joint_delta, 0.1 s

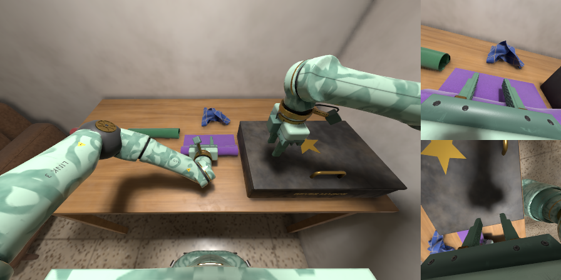R joints 98 49 -84 120 130 -117 20, 429 -197 186, 0 -1 -100, -100 0 0, 40. L joints 85 7 -126 91 29 -102 -22, 581 27 39, 96 0 -30, 0 -100 0, 52. Torso joints 278. Base. Head 0 50. Camera 167 0 529, 64 0 -77, 0 -100 0

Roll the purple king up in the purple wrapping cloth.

R501500500499501499500500 L498496494483493515498500 B500500500 E499500
